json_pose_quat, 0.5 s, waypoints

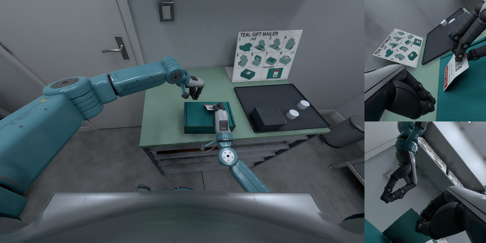R 479 -153 142, 90 -1 -43, 43 -1 90, 0, tips 16 42 124, 21 54 125, 5 53 125. L 555 -65 147, 7 -4 -100, -57 82 -8, 0, tips 14 -42 124, 22 -48 125, 4 -49 124. Base. Head 0 56. Camera 116 1 582, 56 0 -83, 0 -100 0
{"right": {"position": [0.479, -0.153, 0.142], "rotation": [0.378, 0.604, 0.594, 0.374], "gripper": 0.000, "thumb": [0.016, 0.042, 0.124], "index": [0.021, 0.054, 0.125], "middle": [0.005, 0.053, 0.125]}, "left": {"position": [0.555, -0.065, 0.147], "rotation": [0.029, -0.298, 0.954, -0.032], "gripper": 0.000, "thumb": [0.014, -0.042, 0.124], "index": [0.022, -0.048, 0.125], "middle": [0.004, -0.049, 0.124]}, "base": [0.000, 0.000, 0.000], "head": [0.001, 0.980]}

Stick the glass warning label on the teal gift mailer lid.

{"right": {"position": [0.471, -0.154, 0.123], "rotation": [0.368, 0.610, 0.601, 0.362], "thumb": [0.017, 0.050, 0.122], "index": [0.021, 0.047, 0.122], "middle": [0.005, 0.050, 0.123]}, "left": {"position": [0.549, -0.104, 0.137], "rotation": [0.029, -0.298, 0.953, -0.033], "thumb": [0.014, -0.045, 0.123], "index": [0.021, -0.049, 0.125], "middle": [0.003, -0.050, 0.126]}, "head": [0.004, 0.978]}
